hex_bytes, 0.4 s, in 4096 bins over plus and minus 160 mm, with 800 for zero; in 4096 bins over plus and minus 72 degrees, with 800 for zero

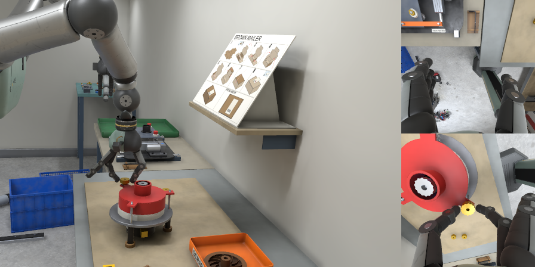R -192 414 1095, 1 100 0, -100 1 3, 29, tips 0 -25 145, 23 99 132, 0 22 146, -23 100 132. L -376 259 1629, 0 100 0, 24 0 -97, 126, tips 0 76 145, 23 -74 147, 0 -74 147, -23 -74 147. Base. Camera 572, 2 23 97, 100 -8 0

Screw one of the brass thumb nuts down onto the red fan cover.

80B7F67FC80080028FC4980080080080080080080080080080080F7F4800800800800800800000800800800800800800800800800800800800800800800
